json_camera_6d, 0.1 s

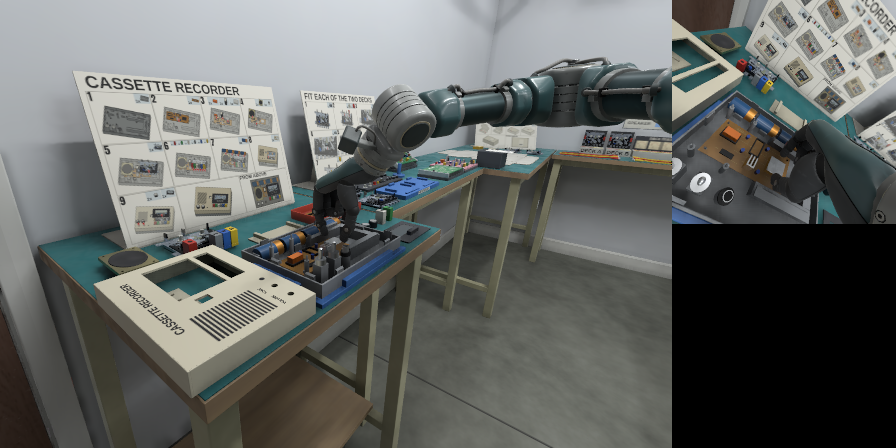R -3 14 575, -4 94 33, -78 -23 57, 15, tips 15 26 124, 15 68 125, 7 44 68, -10 41 61, -22 40 55. Base. Camera 253, 3 -94 -34
{"arm": {"position": [-0.003, 0.014, 0.575], "rotation": [-0.619, 0.240, -0.748, -0.784, -0.233, 0.575], "gripper": 0.015, "thumb": [0.015, 0.026, 0.124], "index": [0.015, 0.068, 0.125], "middle": [0.007, 0.044, 0.068], "ring": [-0.010, 0.041, 0.061], "little": [-0.022, 0.040, 0.055]}, "base": [0.000, 0.000, 0.000]}

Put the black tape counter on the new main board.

{"arm": {"position": [0.003, -0.019, 0.594], "rotation": [-0.619, 0.241, -0.747, -0.784, -0.231, 0.576], "gripper": 0.020, "thumb": [0.015, 0.023, 0.124], "index": [0.015, 0.071, 0.125], "middle": [0.007, 0.045, 0.072], "ring": [-0.010, 0.040, 0.064], "little": [-0.021, 0.039, 0.058]}, "base": [0.000, 0.000, 0.000]}
